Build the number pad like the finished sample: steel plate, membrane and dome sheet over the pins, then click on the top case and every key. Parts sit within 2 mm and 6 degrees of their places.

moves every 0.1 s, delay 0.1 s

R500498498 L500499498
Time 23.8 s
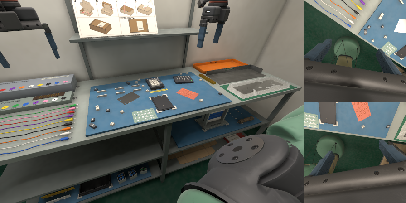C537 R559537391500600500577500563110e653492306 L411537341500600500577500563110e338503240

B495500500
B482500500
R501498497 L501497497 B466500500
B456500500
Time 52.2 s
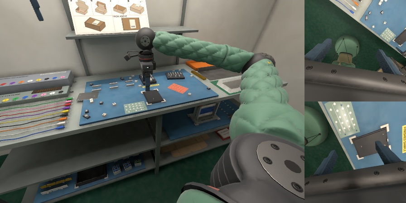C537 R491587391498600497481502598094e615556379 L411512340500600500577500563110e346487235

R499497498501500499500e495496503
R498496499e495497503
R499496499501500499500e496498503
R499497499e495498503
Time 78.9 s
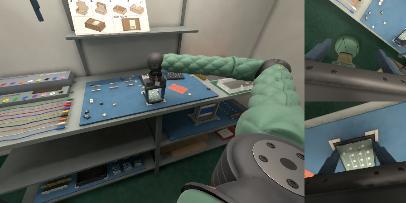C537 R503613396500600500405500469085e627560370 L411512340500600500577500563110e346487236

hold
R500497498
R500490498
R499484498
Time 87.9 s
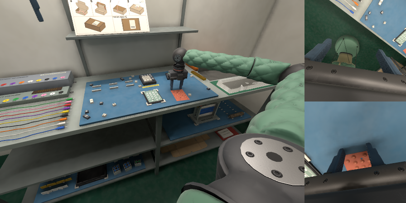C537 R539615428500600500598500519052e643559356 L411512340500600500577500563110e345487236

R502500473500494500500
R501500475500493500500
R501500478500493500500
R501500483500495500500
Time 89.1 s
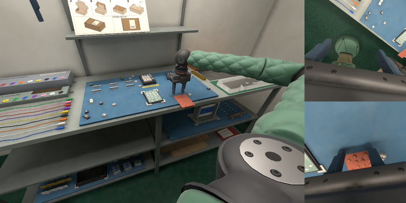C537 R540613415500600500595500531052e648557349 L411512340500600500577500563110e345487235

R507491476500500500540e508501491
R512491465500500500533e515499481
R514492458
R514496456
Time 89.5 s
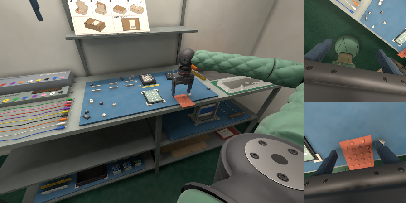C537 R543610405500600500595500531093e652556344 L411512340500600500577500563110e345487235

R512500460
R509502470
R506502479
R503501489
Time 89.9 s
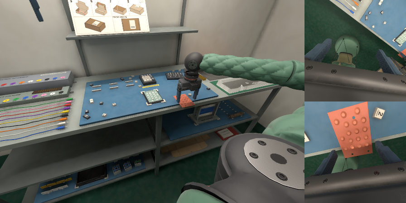C537 R548611391500600500595500531094e659554333 L411512340500600500577500563110e345487236

hold
hold
hold
R501503499
R501507499
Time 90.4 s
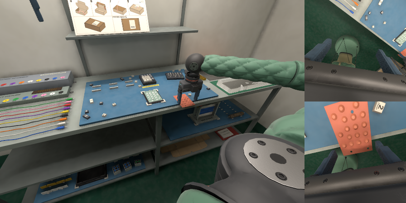C537 R548611389500600500595500531094e661553331 L411512340500600500577500563110e345487236

R501509499
R500507499
R500505499
R500502499500500500486
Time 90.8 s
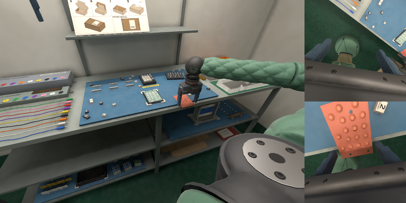C537 R549615389500600500595500531094e661553331 L411512340500600500577500563110e345487236

R500500499
hold
hold
R500497499
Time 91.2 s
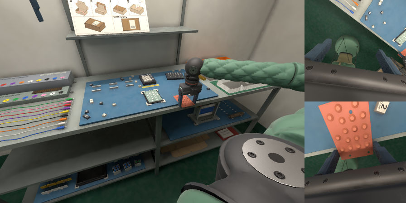C537 R549616389500600500595500531081e661553331 L411512340500600500577500563110e345487236

R500489499
R499481499501498500500e498506504
R493482502501488500500
R486487506500476500500
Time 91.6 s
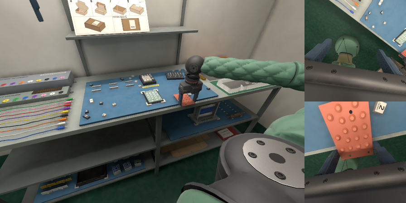C537 R549614389500600500595500531082e661554331 L411512340500600500577500563110e345487236

R478491510500463499500
R473492512500454500500
R471492513500450500500
R472491513500450500500
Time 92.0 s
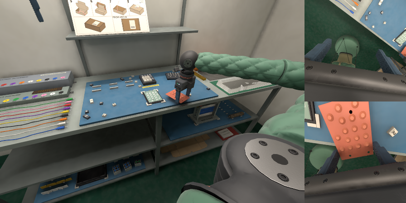C537 R541609393500600500570500571082e655555340 L411512340500600500577500563110e345487236

R471491513501449500500
R471493513501449500500
R472495513500450500500
R471496513500449500500
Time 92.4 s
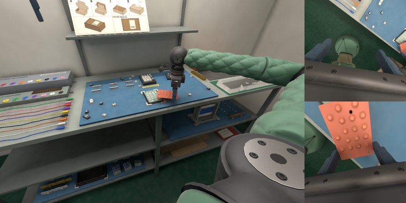C537 R529606399500600500507500600082e646557352 L411512340500600500577500563110e345487236

R470497513500449500500
R470499513501449500500
R471500513501450500500e472504526 Le501502505
R472501513500449500500
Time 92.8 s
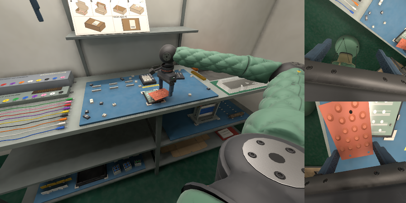C537 R517606405500600500439500579082e636560363 L411512340500600500577500563110e346487235

R471500513500449500500
R472503512500450500500
R473503512501453501500
R476503511501458501500
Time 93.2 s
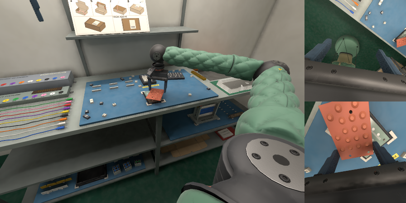C537 R507607410501600500404501529082e625562372 L411512340500600500577500563110e346487235

R482502507500468500500
R488502505500478500500e483501511
R494500502500488500500
hold
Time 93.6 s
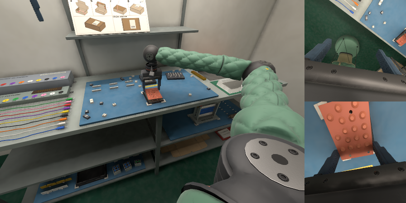C537 R498609414500600500404500473082e618563377 L411512340500600500577500563110e346487235

hold
hold
R500502499
R499505499
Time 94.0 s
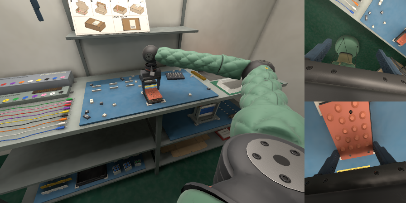C537 R498609415500600500405500469082e618563377 L411512340500600500577500563110e346487235

R499506499
R500504499
R500503498
R500502498
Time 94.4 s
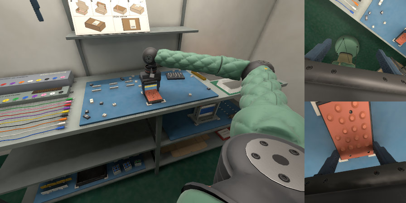C537 R498612415500600500405500469082e618564377 L411512340500600500577500563110e346487235

R500502499
R500501499500499500509
hold
hold
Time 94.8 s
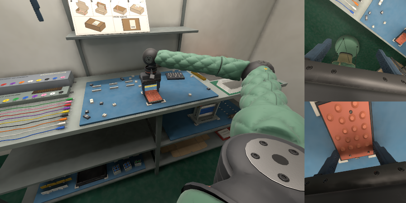C537 R497613415500600500405500468082e618564377 L411512340500600500577500563110e346487235

hold
R500496499
R500489498
R500484498
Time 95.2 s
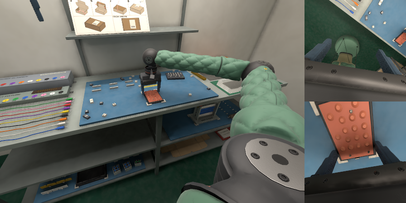C537 R498613415500600499405500468091e618564377 L411512340500600500577500563110e346487235

R500487499
hold
R500497499
hold
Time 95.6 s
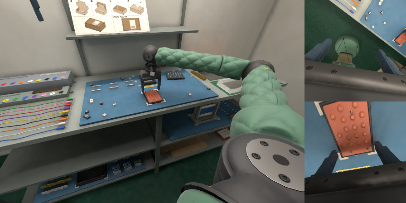C537 R498609415500600500405500468091e618563377 L411512340500600500577500563110e346487235

hold
hold
R508495509501509500520
R517491520501520500500
R527489532500530500500
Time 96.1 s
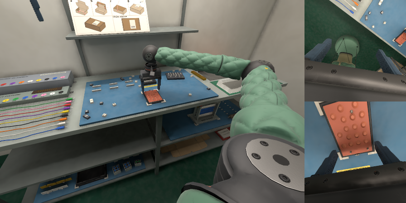C537 R498609416500600500404500472091e618563377 L411512340500600500577500563110e346487235

R530489538500534500500
R533491541500537500500
R534492542501538500500
R535496542501539500500e504497498
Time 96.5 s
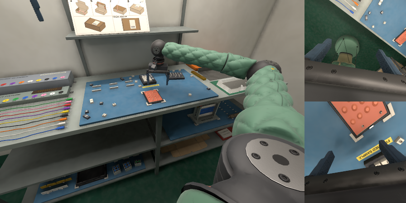C537 R510605431500600500402500517110e622562374 L411512340500600500577500563110e346487235

R533499541501537500500
R534500542500538500500
R534502543500538500500
R534505543501538499500
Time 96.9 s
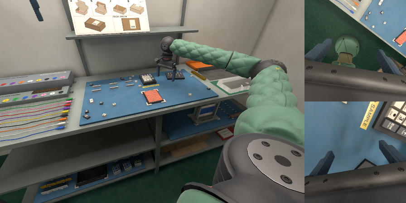C537 R524605448500600500425500566110e625561372 L411512340500600500577500563110e346487235

R533508542501538499500
R531505538501535500500
R528501534501531500500
R521499525501523500500
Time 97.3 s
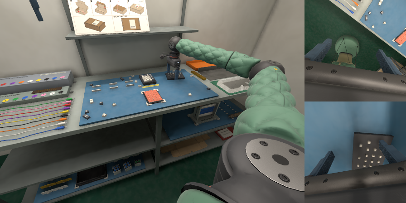C537 R538608466500600500469500595110e624562372 L411512340500600500577500563110e346487235

R514499517500516499500
R507498508500509499500e491498507
R502498502e493497505
Re495500503
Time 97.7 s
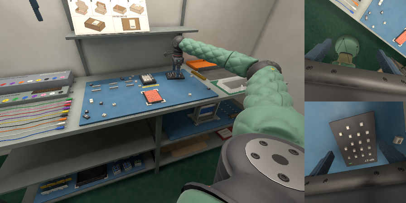C537 R544608474500600499494501600110e622562374 L411512340500600500577500563110e345487235

hold
hold
R499500500
R498502501501499500500
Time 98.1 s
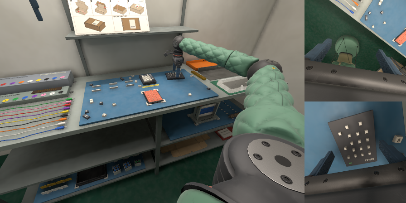C537 R544608474500600500494500600110e622562374 L411512340500600500577500563110e345487235

R497503501
R498502500
R499502500
R500503499
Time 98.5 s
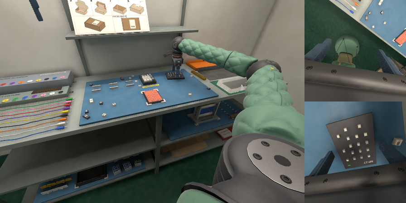C537 R544610475500600500493500600110e621562374 L411512340500600500577500563110e346487235

R500504499
R500505498
R500503499
R500501499500500500476
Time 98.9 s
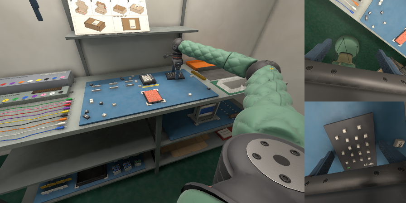C537 R544613475500600500493500600110e621562374 L411512340500600500577500563110e345487235

R500499499
hold
hold
R500497498
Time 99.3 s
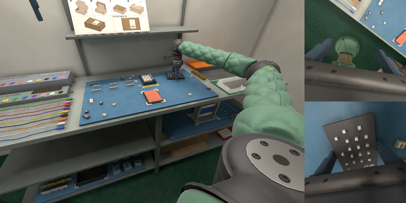C537 R544613475500600500493500600095e621563374 L411512340500600500577500563110e345487235

R500492498
R499487497500498500500
R492485487500491500500
R484486474500482500500
R476482461500472500500
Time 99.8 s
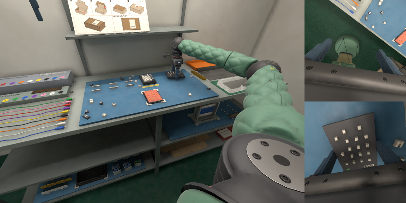C537 R543610473500600500488500599095e622562374 L411512340500600500577500563110e345487235

R471478454500466500500
R468482449499462500500
R469492448499462500500
R469498449499463500500
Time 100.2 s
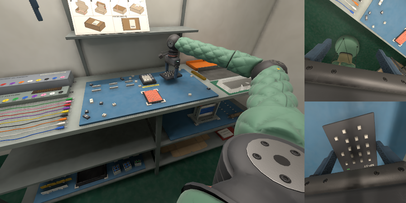C537 R532603456500600501446499584095e625561371 L411512340500600500577500563110e345487235

R468499448499462500500e498500502
R467499448499461500500e497499503
R468498448499462501500e494501504
R467498448499462501500e493502506
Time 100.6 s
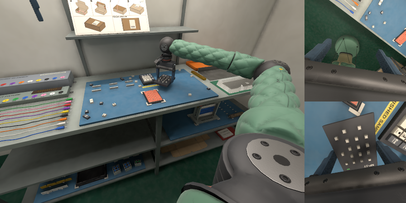C537 R519604436501600501411500545095e627561370 L411512340500600500577500563110e346487235

R468499449499463500500e490502508
R471503453500466500500
R474506457500469500500
R480508467500476500500
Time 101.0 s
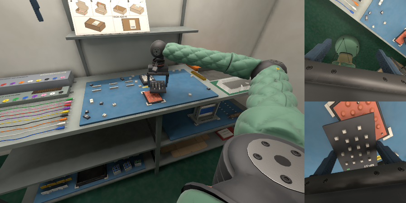C537 R506604416500600500400500495095e624561372 L411512340500600500577500563110e346487235

R486507478499484500500
R493504488499492500500
hold
hold
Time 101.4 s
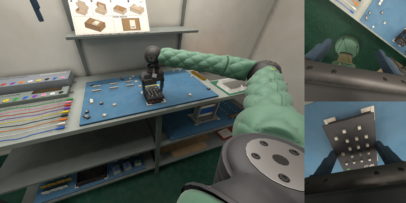C537 R500608406500600500405500470095e622563374 L411512340500600500577500563110e346487235

hold
R500499500
R500501500
R500503500
R500505499501499500500
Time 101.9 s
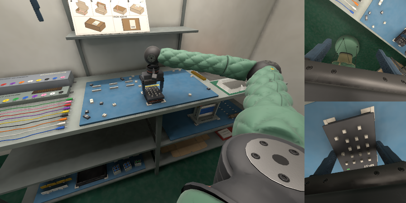C537 R500608406500600500405500469095e622563374 L411512340500600500577500563110e346487235

R500506499
R500506498
R500507499
R500509499
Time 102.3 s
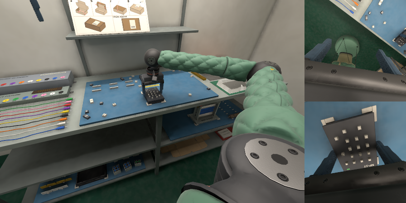C537 R500611406500600500405500468095e622563374 L411512340500600500577500563110e346487235

R500515499
R500523499
R500524499
hold
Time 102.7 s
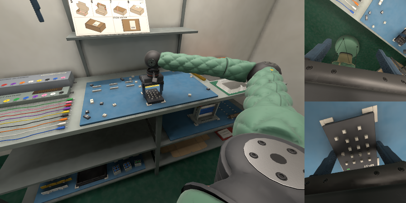C537 R500613407500600501405500468096e622564375 L411512340500600501577500563110e346487237

R500522499
hold
R500519499
R500509499
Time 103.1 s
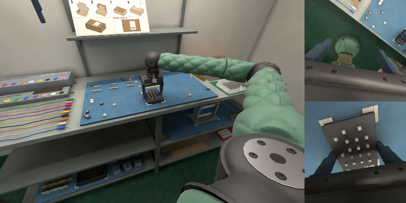C537 R500614408500600501405500468096e622564376 L411513341500600500577500563110e346488238

R500500499499500500510
R500498499499500500507
R500497498
hold
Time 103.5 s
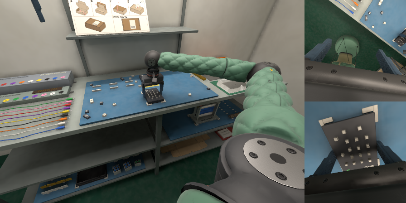C537 R500613407500600500405500469102e622564374 L411513341500600500577500563110e346487236

R500493496
R500484498
R500476499e495494504
R500481499
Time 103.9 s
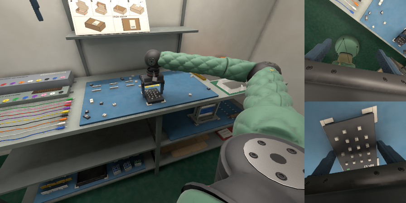C537 R500611406500600500405500468102e622564374 L411512340500600500577500563110e346487235

R500490499
hold
hold
hold
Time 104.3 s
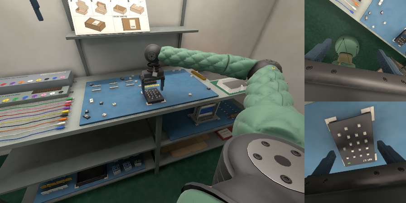C537 R500606406500600500405500468102e622562374 L411512340500600500577500563110e346487235

hold
R500494498
R498490499500502500460
R488490503500512500460
R476493507500524500460
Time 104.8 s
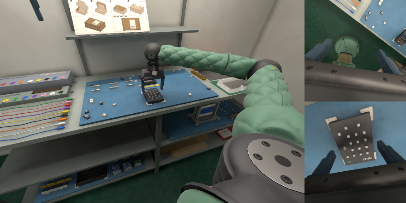C537 R500604406500600500404500471102e622561374 L411512340500600500577500563110e346487235

R463495510500537500460
R456496513500546500462
R451496514500550500500e449503527
R452496514501550500500e450502524
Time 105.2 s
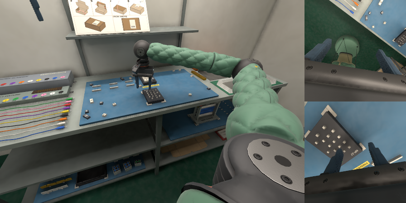C537 R485602411500600499403500525054e609563382 L411512340500600500577500563110e346487235

R452495514501550500500e450501522
R451496514501551500500
R452498514500550500500
R452502514500549500500
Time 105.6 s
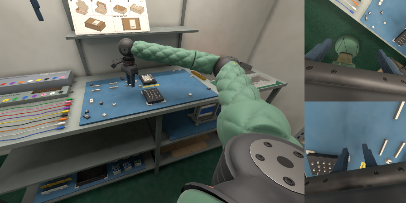C537 R467601417500600500436500577034e590563391 L411512340500600500577500563110e346487235

R453507514501550500500e449507513
R452511514501550500500e449507511
R451513514501551500500e448508509
R452513514501550500500e447510507
